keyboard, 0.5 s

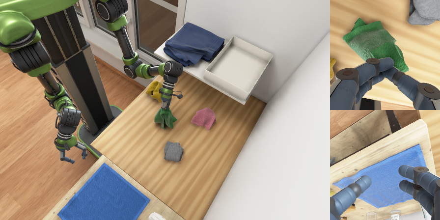R -372 1010 326, 24 91 -34, 86 -4 51, 37, tips 0 -27 146, 12 27 146, -12 27 146. L 54 1004 631, -2 99 -11, -37 -10 -92, 0, tips 0 5 145, 12 3 144, -12 -7 148. Base. Camera 1241, 4 85 52, 100 -5 0

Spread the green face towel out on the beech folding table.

L> a29 r76 s18 k10 q6 j4
